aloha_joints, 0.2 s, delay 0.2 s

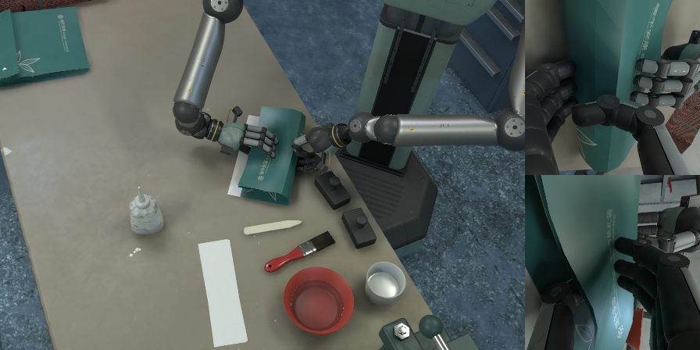R joints 49 46 -101 48 -55 77 -15, 389 -276 40, -18 94 -29, -4 28 96, 0, tips 0 -8 144, 23 11 147, 0 9 143, -23 12 147. L joints 53 12 -105 91 -16 -22 -120, 381 -216 49, 13 -71 -70, 11 -69 72, 5, tips 0 -23 108, 23 -44 147, 0 -45 147, -23 -46 147. Torso joints 800. Camera 1350 3 1425, -53 -16 -83, -36 93 5
[0.927, 0.201, -1.838, 1.580, -0.276, -0.384, -2.101, 0.04, 0.000, -0.023, 0.108, 0.023, -0.044, 0.147, 0.000, -0.045, 0.147, -0.023, -0.046, 0.147, 0.847, 0.802, -1.768, 0.839, -0.958, 1.337, -0.263, 0.00, 0.000, -0.008, 0.144, 0.023, 0.011, 0.147, 0.000, 0.009, 0.143, -0.023, 0.012, 0.147, 0.800]

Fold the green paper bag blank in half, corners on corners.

[0.998, 0.182, -1.774, 1.758, -0.476, -0.545, -1.916, 0.03, 0.000, -0.023, 0.107, 0.023, -0.043, 0.147, 0.000, -0.045, 0.147, -0.023, -0.044, 0.147, 0.848, 0.786, -1.791, 0.820, -0.944, 1.362, -0.264, 0.00, 0.000, 0.004, 0.136, 0.023, 0.009, 0.147, 0.000, -0.003, 0.139, -0.023, 0.010, 0.147, 0.799]
